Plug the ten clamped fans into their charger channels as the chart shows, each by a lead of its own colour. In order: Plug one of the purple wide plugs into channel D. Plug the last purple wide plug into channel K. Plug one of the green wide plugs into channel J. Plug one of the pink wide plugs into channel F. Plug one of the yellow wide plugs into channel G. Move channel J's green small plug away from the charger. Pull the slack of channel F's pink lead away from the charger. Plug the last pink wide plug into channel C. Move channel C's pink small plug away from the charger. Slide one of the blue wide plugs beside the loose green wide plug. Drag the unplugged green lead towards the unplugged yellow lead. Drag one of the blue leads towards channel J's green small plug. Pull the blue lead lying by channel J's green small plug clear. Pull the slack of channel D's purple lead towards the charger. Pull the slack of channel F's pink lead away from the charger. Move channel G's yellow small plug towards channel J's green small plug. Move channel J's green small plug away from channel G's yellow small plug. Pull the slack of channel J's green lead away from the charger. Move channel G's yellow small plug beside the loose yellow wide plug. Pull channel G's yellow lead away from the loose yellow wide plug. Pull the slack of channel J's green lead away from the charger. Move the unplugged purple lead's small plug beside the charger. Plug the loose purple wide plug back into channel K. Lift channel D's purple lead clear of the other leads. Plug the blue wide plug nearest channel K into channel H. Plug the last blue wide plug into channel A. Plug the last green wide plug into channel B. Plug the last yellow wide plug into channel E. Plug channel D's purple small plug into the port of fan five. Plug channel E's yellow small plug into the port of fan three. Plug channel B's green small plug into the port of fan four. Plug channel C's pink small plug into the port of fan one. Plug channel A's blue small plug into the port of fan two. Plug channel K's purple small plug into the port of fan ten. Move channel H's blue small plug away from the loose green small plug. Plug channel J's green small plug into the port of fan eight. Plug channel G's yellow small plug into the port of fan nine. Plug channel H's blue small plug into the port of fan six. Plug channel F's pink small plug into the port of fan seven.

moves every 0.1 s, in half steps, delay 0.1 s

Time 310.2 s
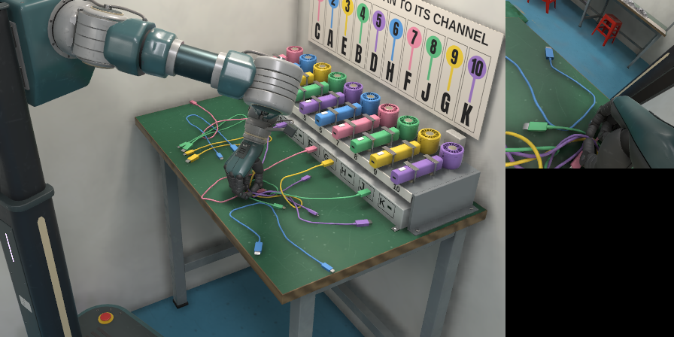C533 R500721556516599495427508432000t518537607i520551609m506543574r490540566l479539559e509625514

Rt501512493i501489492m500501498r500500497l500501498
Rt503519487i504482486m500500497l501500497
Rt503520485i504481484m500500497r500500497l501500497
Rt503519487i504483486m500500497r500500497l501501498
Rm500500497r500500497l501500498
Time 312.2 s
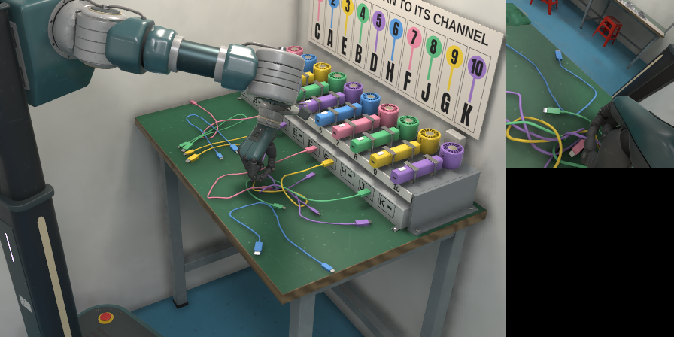C533 R508714563515599496428508431000t517540605i520549607m507545563r490543556l478542551e511622518

R515512514
R509510510
hold
hold
R498500499
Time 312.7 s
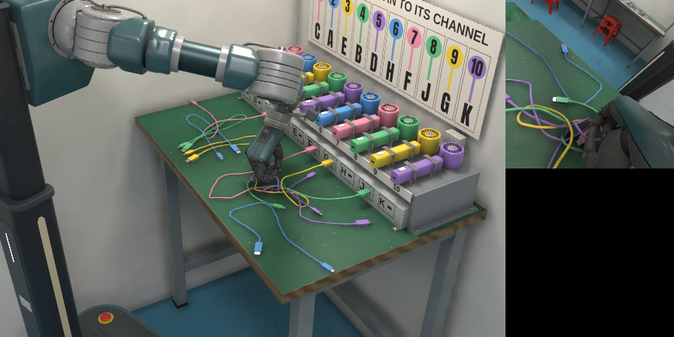C533 R512717567515599496428508431000t517540605i520549607m507545563r490543556l478542551e511624522

hold
hold
hold
hold
hold
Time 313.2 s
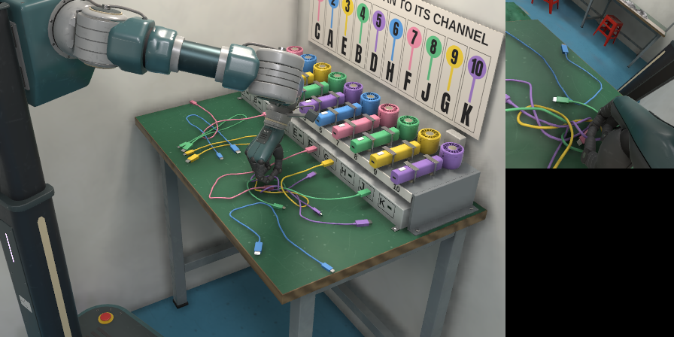C533 R512717566516599496428508431000t517540605i520549607m507545563r490543556l478542551e511624522

hold
hold
hold
R503500503
R509502508
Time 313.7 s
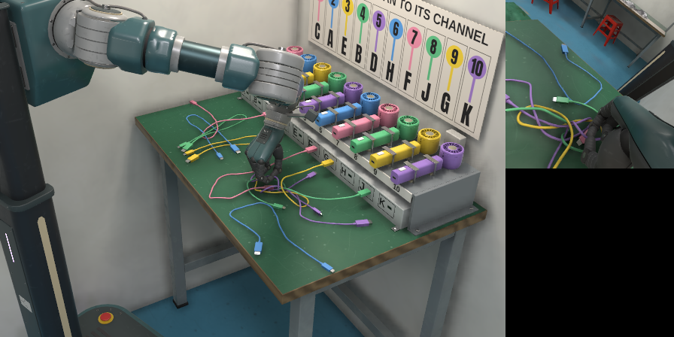C533 R512717566516599496428508431000t517540605i520549607m507545563r490543556l478542551e511624522

R511506509
R509506508
R506508506
R504508505
R504510505
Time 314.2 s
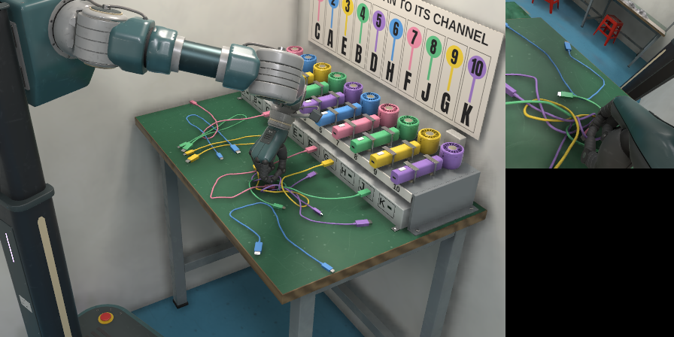C533 R515719568516599496428508431000t517540605i520549607m507545563r490543556l478542551e511625525

R504510505
R503508503
hold
hold
hold
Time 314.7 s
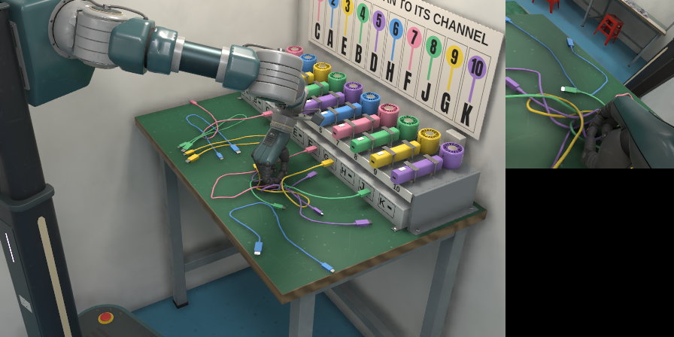C533 R516721569516599496428508431000t517540605i520549607m507545563r490543556l478542551e511627527

hold
hold
hold
hold
hold
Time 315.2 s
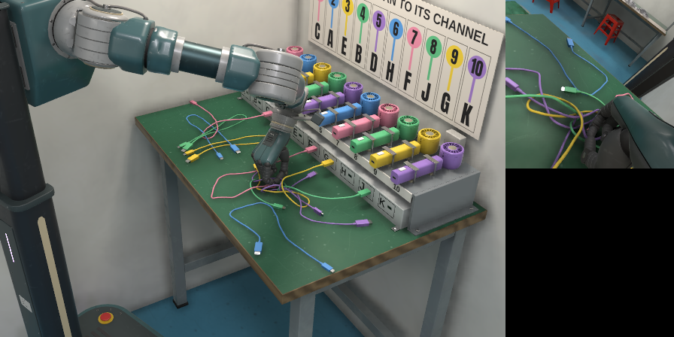C533 R516721569516599496428508431000t517540605i520549607m507545563r490543556l478542551e511626527

hold
hold
Rt503514491i503489491m500500502r500499502l500499501
Rt501501498i500503498m500497504r500500504l500499503
Rt500490502i498515501m500499509r500498505l501497506
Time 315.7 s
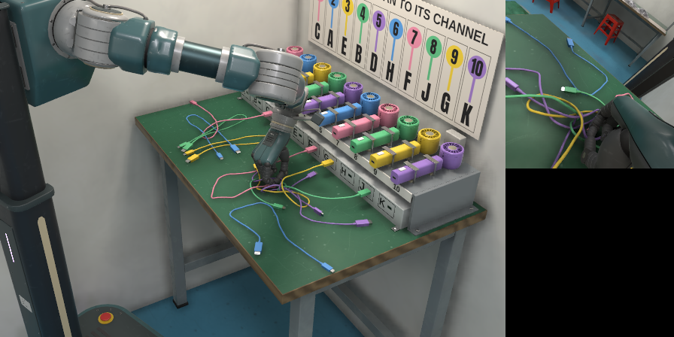C533 R516721569516599496428508431000t517540605i520549606m507545564r490543557l478541551e511626527

Rt500488503i497517502m500500506r500498507l501499505
Rt501486504i498515502m500500504r500498506
Rt500494500i499506501m499500502r500499504l500500502
Rt500499499i500501500m499500503l500500502
Ri500498500
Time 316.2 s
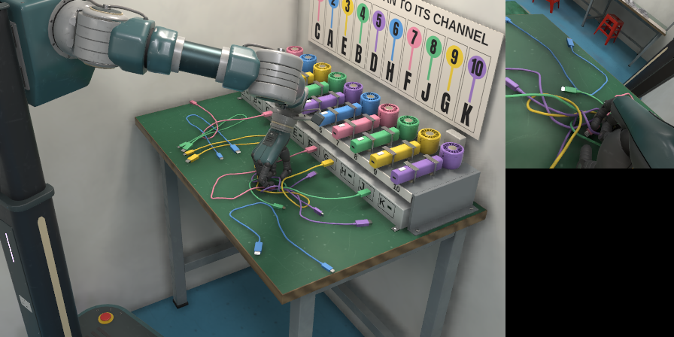C533 R517721569516599496428508431014t518527607i517567608m506543572r490540565l478539558e511626527

R498488499t500501499l500500502
R498478499
R495466497
R492460494500498500500
R483458486500482500500
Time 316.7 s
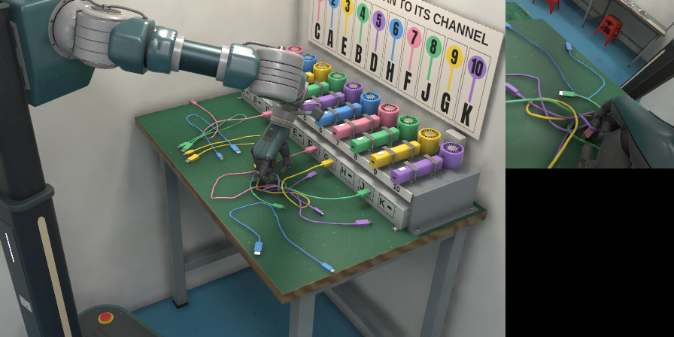C533 R516716569516599496428509431012t518528606i517566608m506543574r490540566l478539560e511625525

R472466477498464501500
R462478470498446501500
R457490469498438501500
R457498469496434499500
R459500469496434499500e499492490
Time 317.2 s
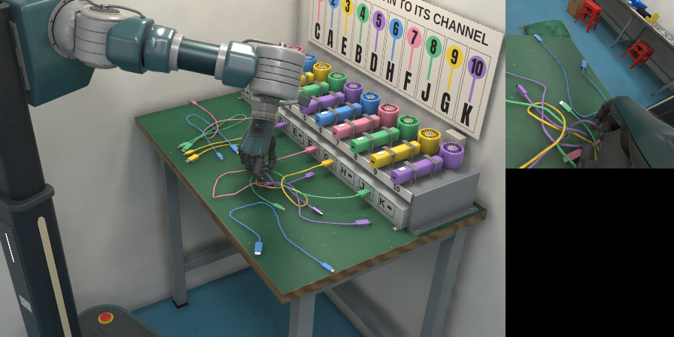C533 R509710563516599502461508408012t518528606i517566608m506543574r490540566l478539560e511621519

R459500469496434501500
R460498470498438501500
R471500480498458501500
hold
hold
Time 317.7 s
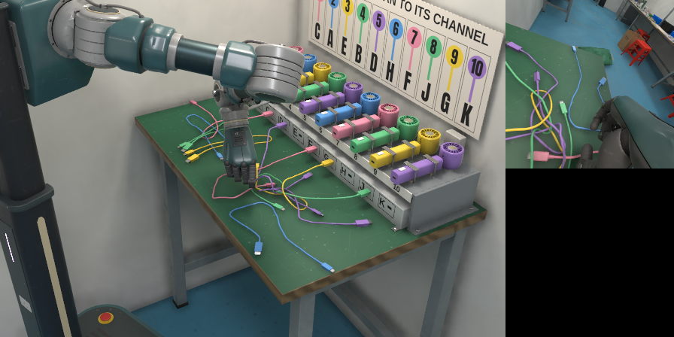C533 R500710556514599507508506400012t518528606i517566608m506543574r490540566l478539560e511619515

hold
hold
hold
hold
hold
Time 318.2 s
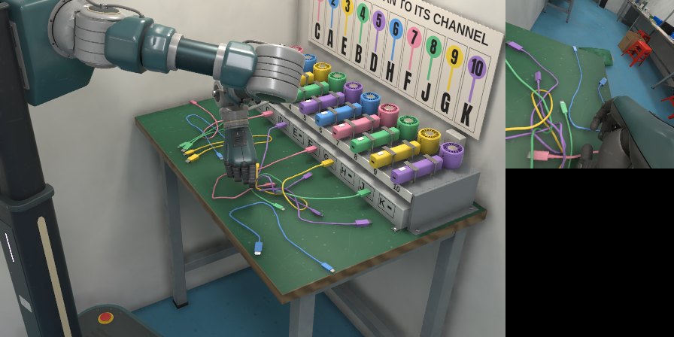C533 R500710557513599506508505400012t518528606i517566608m506543574r490540566l478539560e511620515

hold
hold
hold
hold
hold
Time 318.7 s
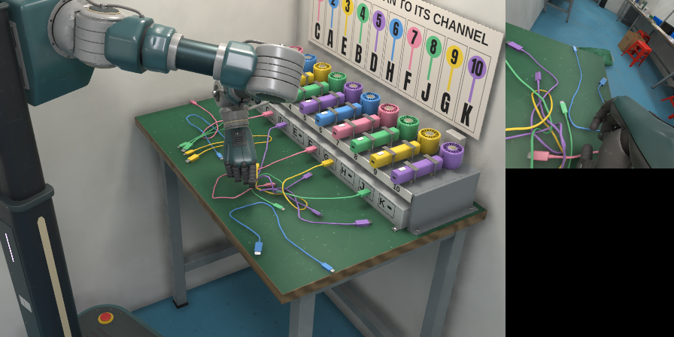C533 R500710557513599506507505400012t518528606i517566608m506543574r490540566l478539560e511620515

hold
hold
hold
hold
hold
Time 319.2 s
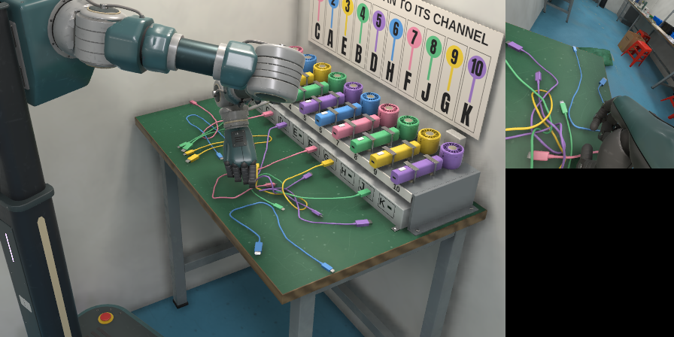C533 R500710557513599506507505400012t518528606i517566608m506543574r490540566l478539560e511620515

hold
R493506504501486498500
R487512506501472496500
R483516507501466496500
R486516508501466496500
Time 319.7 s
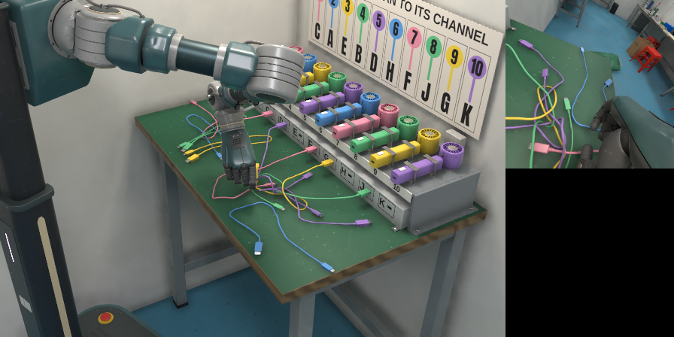C533 R499712557514599508520506402012t518528606i517566608m506543574r490540566l478539560e511620516

R486518508501466496500
R486520508501468496500
R489528505502472493500
R493536504502478493500
R494534502503488495500e499514517
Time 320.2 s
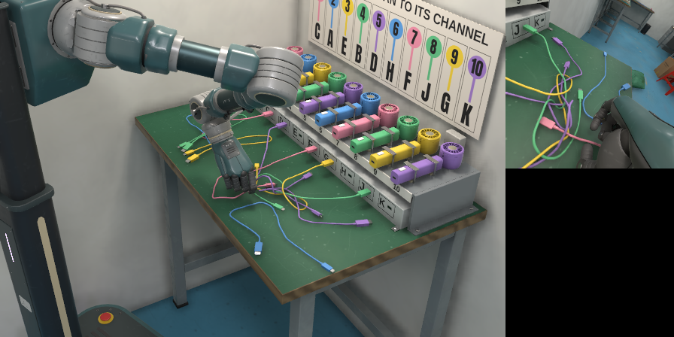C533 R497718560515598513546505411012t518528606i517566608m506543574r490540566l478539560e511624520

R496526501
R498518499
R498514499
hold
hold
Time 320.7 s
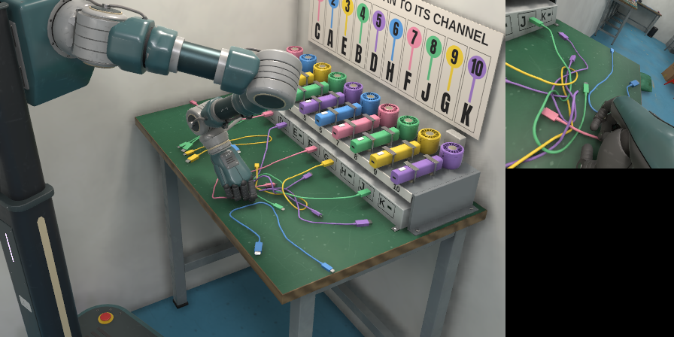C533 R497724559517597515549505413011t518528606i518565607m506543574r490540566l478539560e510627523

R498504501500500500500
hold
Rt500502500i500499501
Rt500504500i500497501
Rt500504500
R497504503t500503500i500496501
Rt500503500
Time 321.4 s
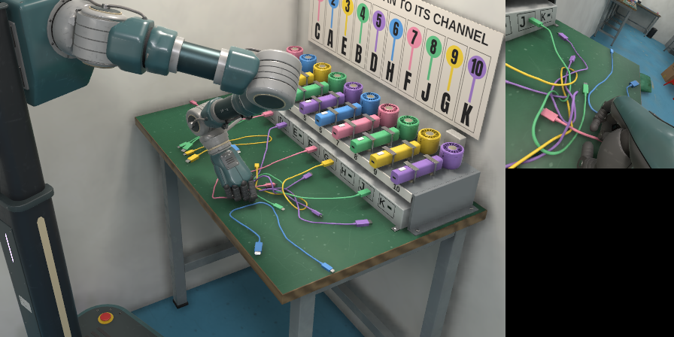C533 R497724559517598514549504413007t518532606i518564607m506543574r490540566l478539560e510627523

Ri500496501
Rt500502500
Rt500502500i500496501
Rt500502500
Rt500502500i500496501
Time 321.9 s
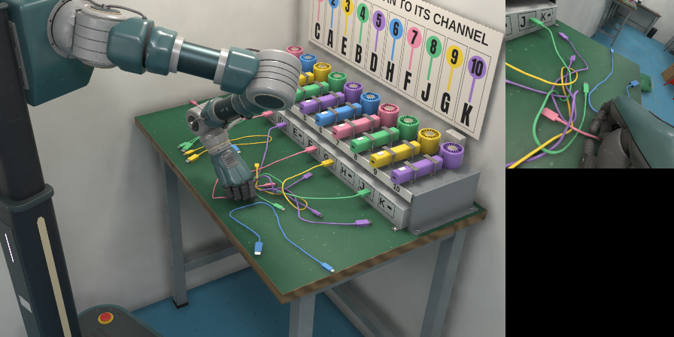C533 R497724559517598514549504413001t518535606i518560607m506543574r490540566l478539560e510627523

Rt500502500i500496501
Rt500502500
Rt500502500i500496501
Rt500502500
Ri501496501
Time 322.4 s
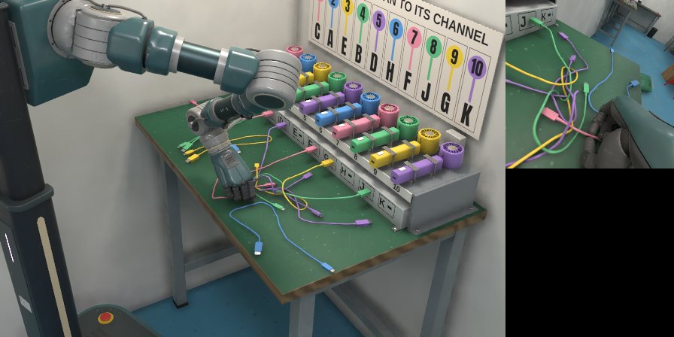C533 R497724560517598514549504413000t518538606i519555607m506543574r490540566l478539560e510627523

Rt499503501i500496501
hold
Rt499504500i500496500
Rt501503498i501496498l501500499
Rt501511493i502489493m500500498r500501498l501500498
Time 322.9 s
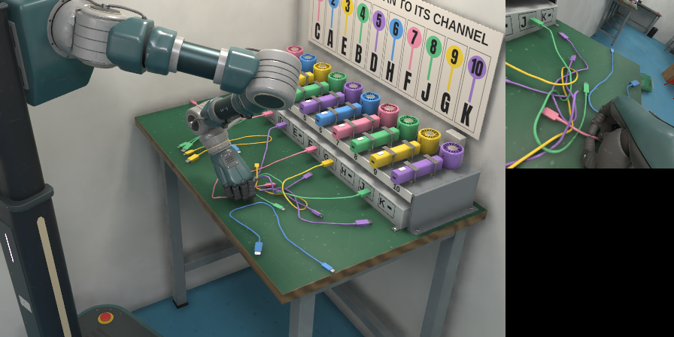C533 R497723560517597515549505413000t518539607i519554608m506543574r490540566l478539560e510627523

Rt503518488i504483488m500500497r500500497l501500497
Rt502519487i503482488r500500497
Rm501500497r500500497l500500497
Ri503485490m501500497r500500497
Rt502517489m500500497r500500497l500500498
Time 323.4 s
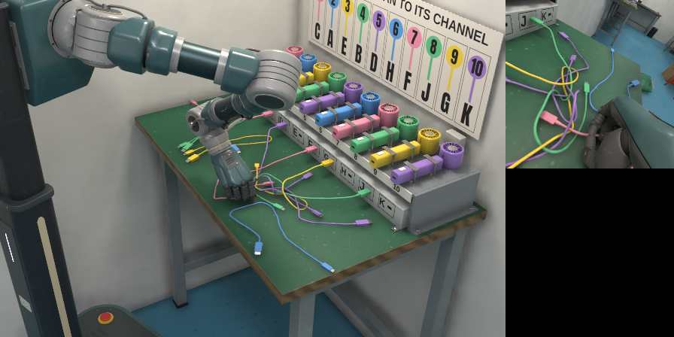C533 R497724560517598514549504413000t519542605i520550605m506543570r490540562l479540556e510627524

Rm500500497r500500497l501501498
Ri503484489m500500497l501501498
R496496499502500499500m500500497r500501497l500501498
R496492499503500497500m500500497l500500498
R494488500503500495500t503518488m500501498l500501498
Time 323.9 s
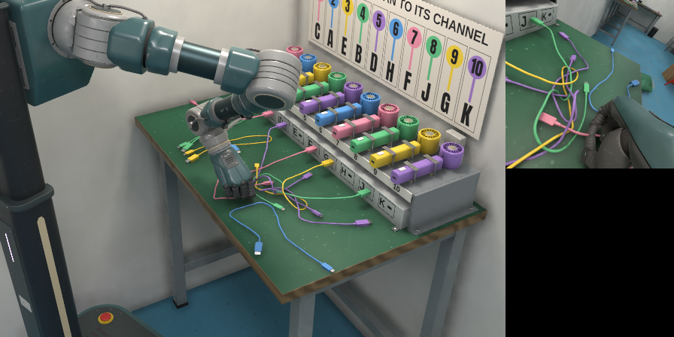C533 R496724560517597515549505413000t518542605i520550606m507543565r491541558l479541552e510627523

R491486498503500495500t502514491i503487492m500501498r499501499
R486488496t501510494i501491495m500501498r499501499l500501499
R481494491t501507496i501493497m500501499
R478498490r500502499
R478498490t501508496
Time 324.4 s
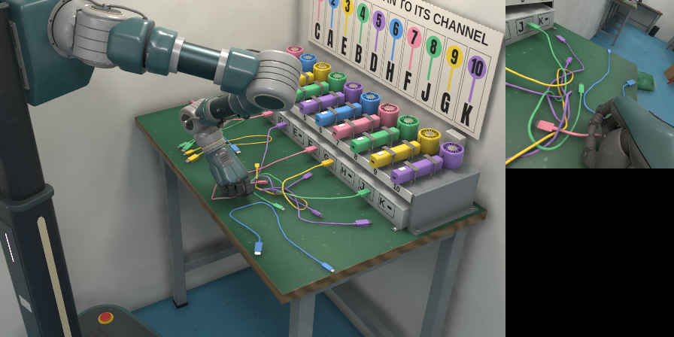C533 R494721559520597517549505413000t518541605i521551606m507545562r490542556l478542551e510627523

R478498490i500492496
R476498490
R474498489t501509495
R476498489
R475500487
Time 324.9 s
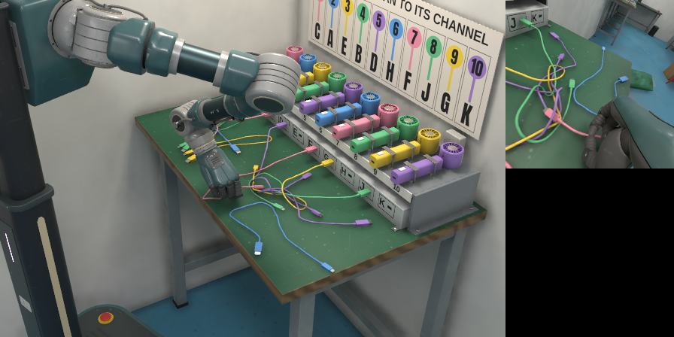C533 R488721556519597516549505413000t517541606i519550607m507545562r490543555l478542551e510629523

R473500487
R473500487
R476498489
R483498493
hold
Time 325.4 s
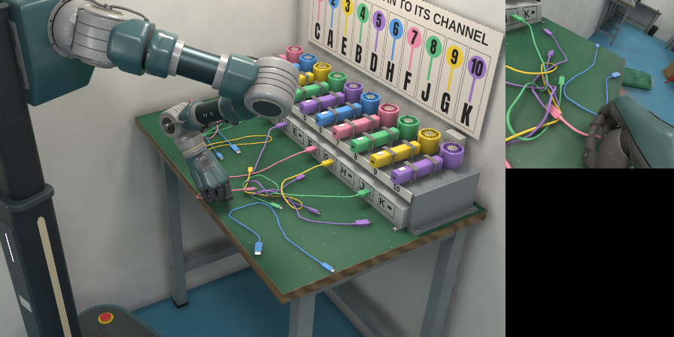C533 R483721553519597516549505413000t517541606i519550607m507545562r490543555l478542551e509631523

hold
hold
hold
hold
hold
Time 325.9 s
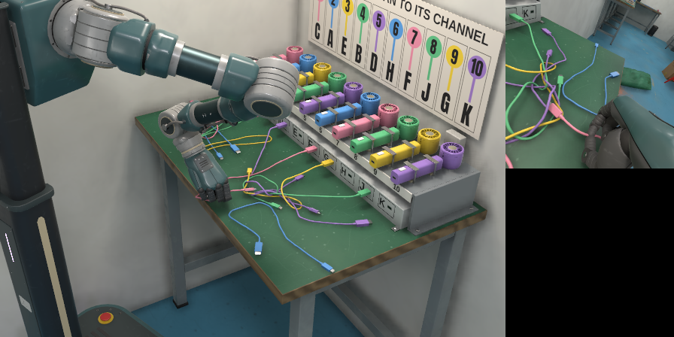C533 R483721553519597516549505413000t517541606i519550607m507545562r490543555l478542551e509631523

R496492499503500495500
R494484500505502490500
R489478497507502488500
R482476497507500488500
R478476496507500488500
R476478497507500489500
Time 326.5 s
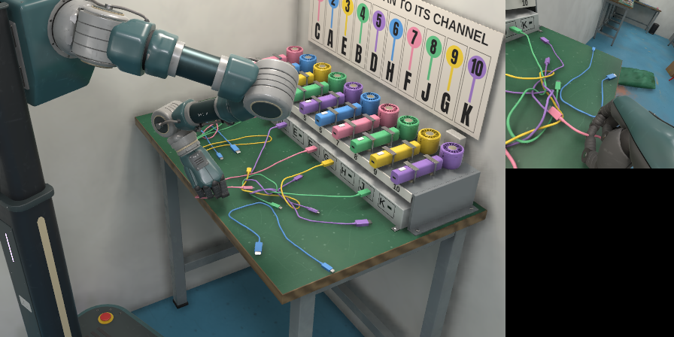C533 R481717553527594520549505413000t517541606i519550607m507545562r490543555l478542551e509632524

R482486497
Re501498504
R498500499499502498500
hold
hold
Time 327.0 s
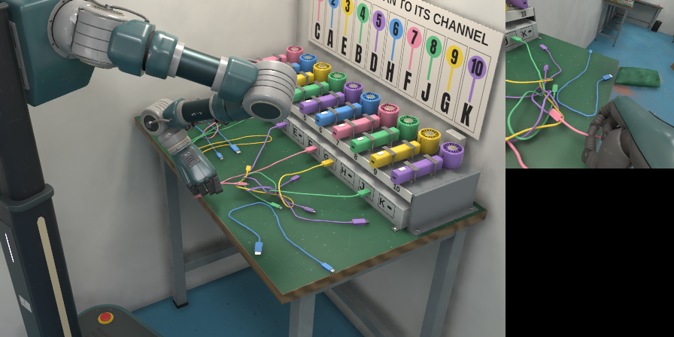C533 R479714552531592523549505413000t517541606i519550607m507545562r490543555l478542551e509634526

hold
hold
hold
R496500499
hold
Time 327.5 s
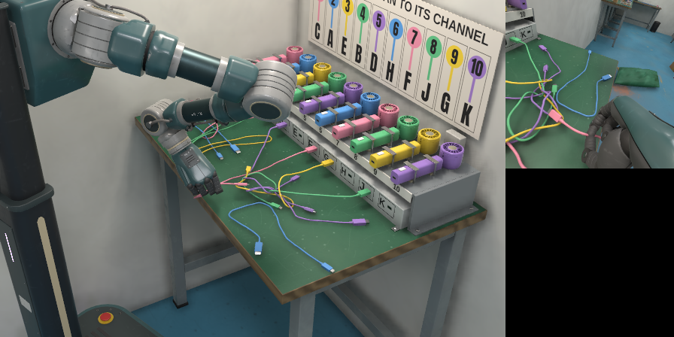C533 R479714552531592523549505413000t517541606i519550607m507545562r490543555l478542551e509634526

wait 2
R501494504501500498500
R504492507503500495500
R507488508503500495500
R507488510503500495500
R508486512503500495500
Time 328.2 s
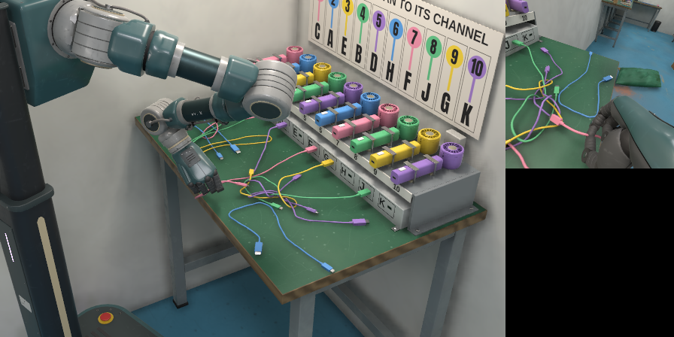C533 R480713553533591524549505413000t517541606i519550607m507545562r490543555l478542551e509634526

R506484513503500495500
R506482513503500495500
R505484511
R504490507501500498500
hold
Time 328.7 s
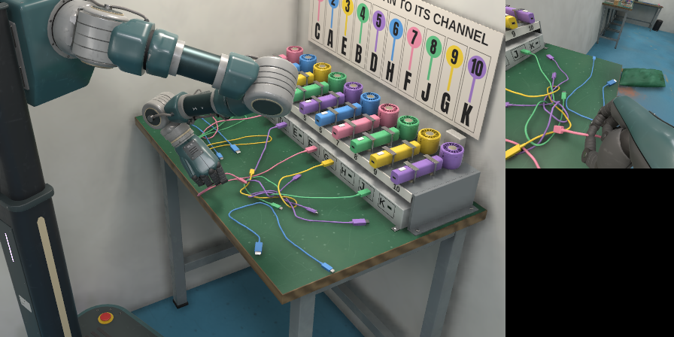C533 R482709556537589526549505413000t517541606i519550607m507545562r490543555l478542551e509632527

hold
R496498499
hold
hold
hold
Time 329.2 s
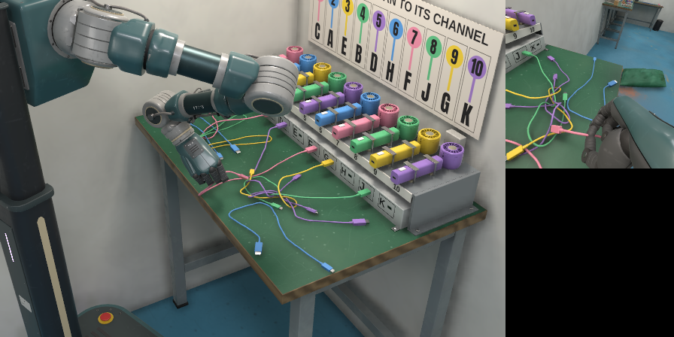C533 R482709557537589526549505413000t517541606i519550607m507545562r490543555l478542551e509632527

hold
R489502503499524504500
R478506509498550507500e496514522
R472506513497562509500t502510494i502491494e498506536
R472506513497562509500t502512493i502489493e500500529
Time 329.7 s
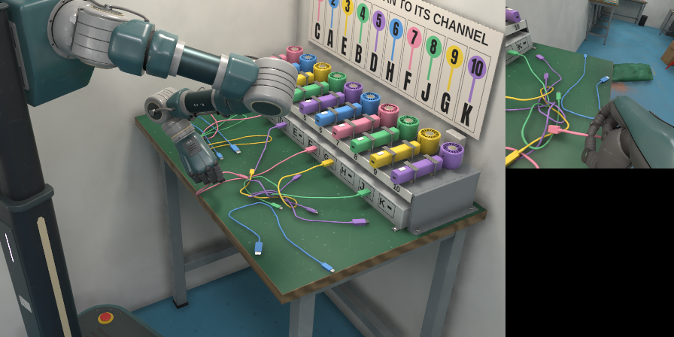C533 R481709557538590519534506406000t517541606i519550607m507545562r490543555l478542551e509633529

R474506510499564511500t503514491i503487492e501492518
R474510510500564513500t503516490i503486490e503488510
R478516511502562512500t503518488i503484488e503494495
R483524512504562513500t504520486i504483487e500502479
R485532511507560515500
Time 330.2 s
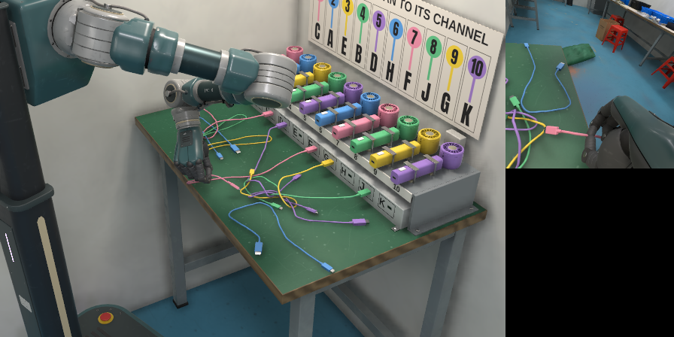C533 R474712559534594497478505402000t517541606i520550607m507545562r490543555l478542551e509633534

R486534510507558515500
R490532507505544511500e494518466
R493530504504528507500
R494526502504512505500t504518488i504484488
R496522501503502503500t503514492i503487492
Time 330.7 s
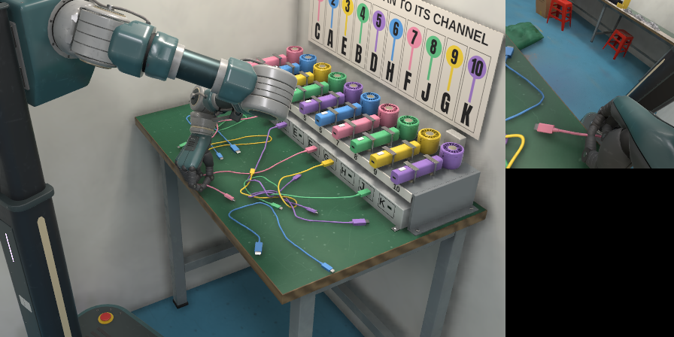C533 R471719561522597489440504420000t517542606i520550607m507545562r490543555l478542551e508636527

R498514501t502509495i502491495m500500499r500501499l500501499
Ri502492495
Rm500500501l500500501
Rm500500501r500500501l500499501
hold
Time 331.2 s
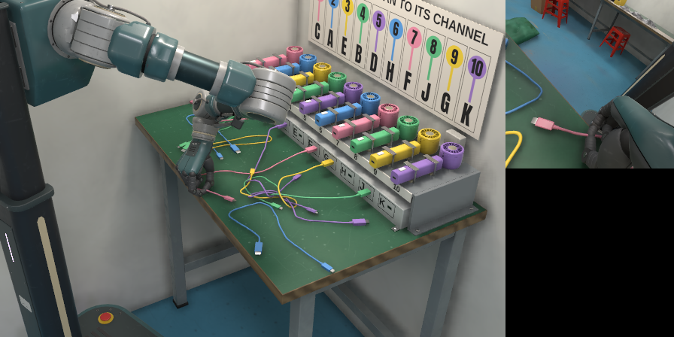C533 R471724561520598490438504422000t517541606i519550607m507545562r490544555l478543550e507638527

hold
hold
Rt502507496i502494496m500500501r500499501
Rt501499500i500502499m500500504r500498504l501500501
Rt500491500i498511500m500498508r500497507l501498505
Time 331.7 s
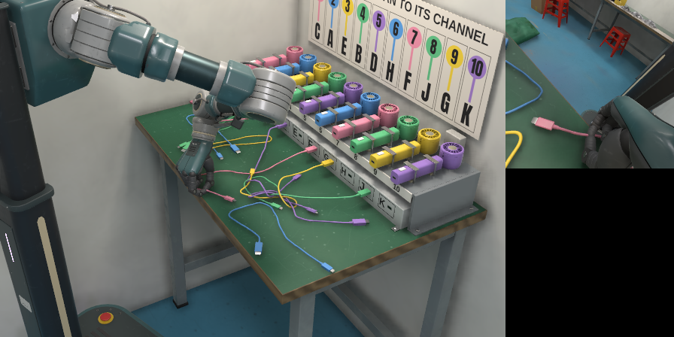C533 R471724561520598490438504422000t517541606i520550607m507545563r490543556l478542551e507637527

Rt500487501i496515501m500499507r500498508l501498508
Rt500487501i496514501m500500506
Rt500494501i498506501m500500505r500499503l500499504
Rt500498500i499503501r500500502
hold
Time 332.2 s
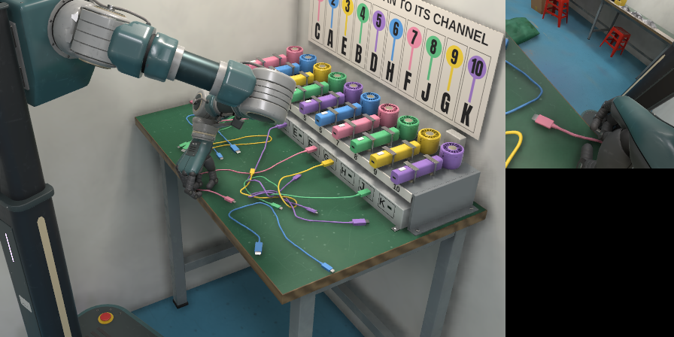C533 R471723561520598490438504422011t517528606i517566607m507544572r490540565l479539559e508637527

R498492499
R498478501500498500500
R506462505500484500500i500499500
R519452509500462500500
R527452513500446500500
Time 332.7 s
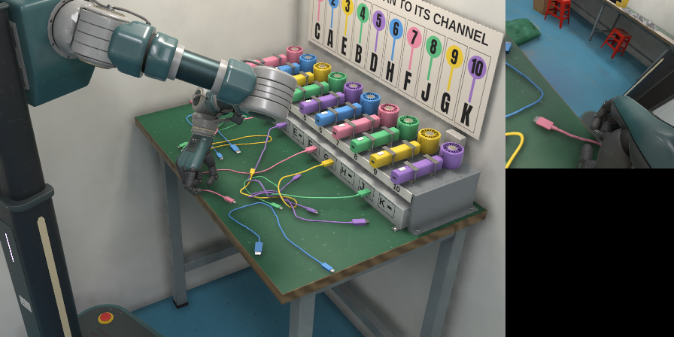C533 R472719562520598491441504419012t518528606i517567608m507543574r490540566l478539560e508636527

R529458514499438498500t500501500
R532470515499438498500
R532482515499438498500
R532492515499438498500
R532498515499436498500e505480511
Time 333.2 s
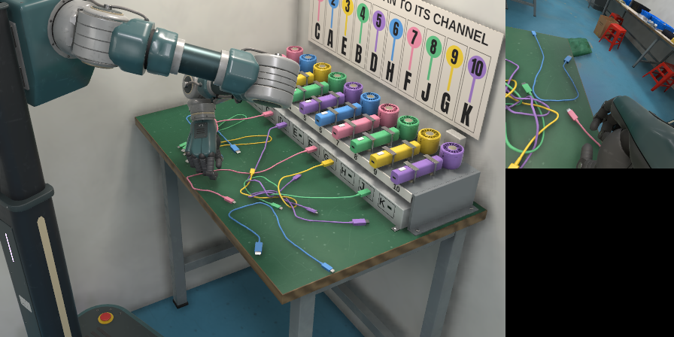C533 R480710566522598502489505401011t518528606i517566608m507543574r490540566l478539560e510630531

R532500517500438500500
R532500517500438500500
R532498515501438498500
R532498515501438498500
R532498517499438498500
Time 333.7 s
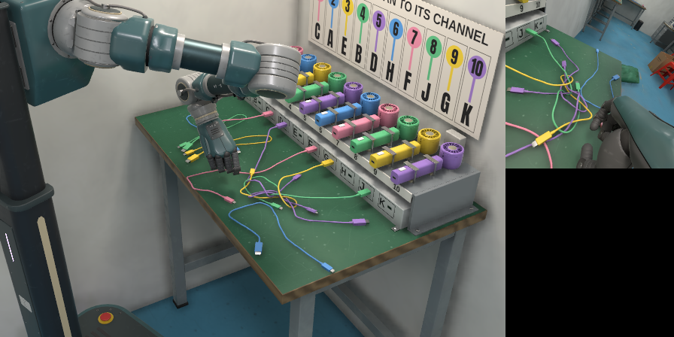C533 R488710570518598512539505408011t518529606i517566608m507543574r490540566l478539560e511626531

R532498517499438498500
R532498517500438500500
R532498517502438499500
R525498513502450499500
R511500507500474500500
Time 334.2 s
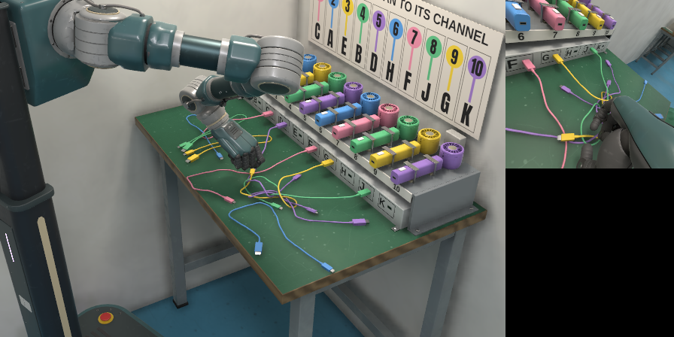C533 R497710575508597521584505447011t518529606i517566608m507543574r490540566l478539560e512619524

R501500502
hold
hold
R499508504493490498500
R502516508487478498500
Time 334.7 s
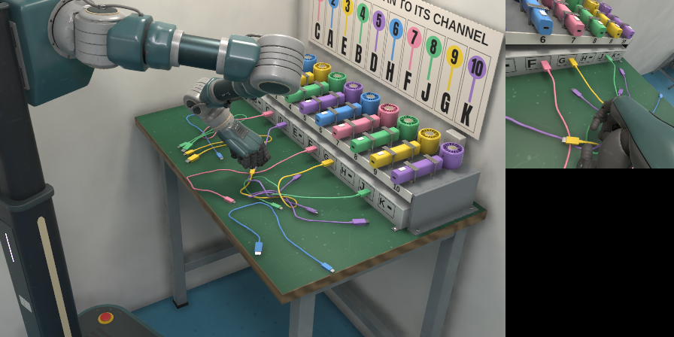C533 R499710576505598522590505457011t518529606i517566608m507543574r490540566l478539560e512618521

R503522511483472499500
R503522511481472499500e501510510
R502524512484474501500e498518507
R501524510485476500500e498514509
R500522506489484499500e500510513
